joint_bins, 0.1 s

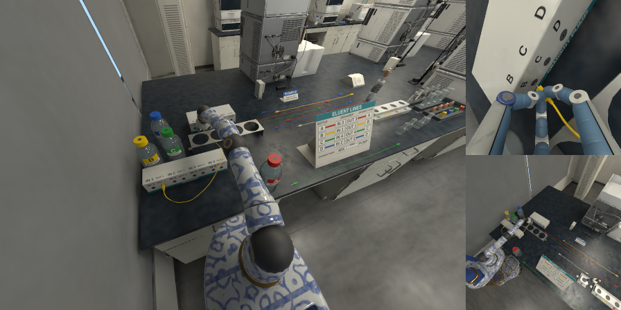R joints 10 80 49 31 -59 46 -163, 859 21 57, 57 1 -82, -82 -2 -57, 1, tips 0 -5 139, 10 2 143, -10 2 143. Torso joints 500. Base. Camera 13 123 722, 62 -23 -75, -35 -94 0

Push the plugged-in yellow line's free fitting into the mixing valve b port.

128 129 127 128 127 126 129 33 128 128 128 128 128 128 128 128 128 128 128 128 128
